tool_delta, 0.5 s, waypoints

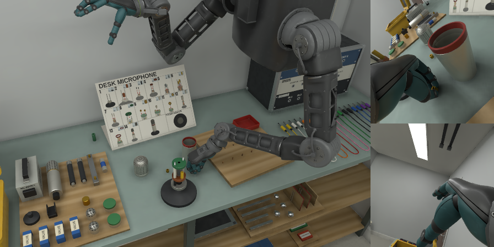R -251 380 926, -57 57 -59, -59 -79 -19, 96, tips 15 -12 123, 21 106 124, 4 106 125, -13 107 122. L 65 994 953, -1 100 1, 97 0 26, 3, tips 14 -37 124, 24 -56 125, 7 -55 125, -10 -43 56. Base. Camera 1009, 1 62 78, 100 -2 0

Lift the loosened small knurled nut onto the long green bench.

R500500500t500500500 L500500500500500500515t500508500i500492500m500490500r500501503 B500500500
